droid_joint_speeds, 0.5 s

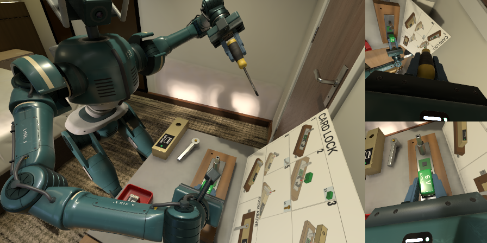R joints 70 30 -67 60 -61 80 -79, 556 -90 64, -17 77 -62, 98 21 -1, 30. L joints 133 71 -97 121 -84 62 161, 463 219 353, 71 -39 -58, 70 40 59, 29. Torso joints 264. Base. Camera 673 -367 524, -47 65 -59, 81 59 1

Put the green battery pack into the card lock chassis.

[-0.03, -0.01, 0.00, -0.03, -0.01, -0.01, -0.04, 1.00, 0.00, 0.00, 0.00, 0.00, 0.00, 0.00, 0.00, 1.00, 0.000, 0.000, 0.000, 0.000]
